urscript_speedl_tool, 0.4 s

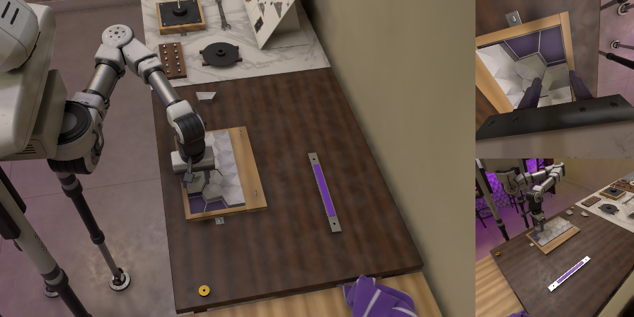R -116 1097 784, 0 100 0, -98 0 -19, 53. Base. Camera 1154, 0 78 62, 100 0 0

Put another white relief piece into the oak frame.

speedl(in_tool([-0.001, 0.000, 0.029, 0.00, 0.00, 0.00]), a=5)
rq_move(154)
set_base([0.000, 0.000, 0.000])
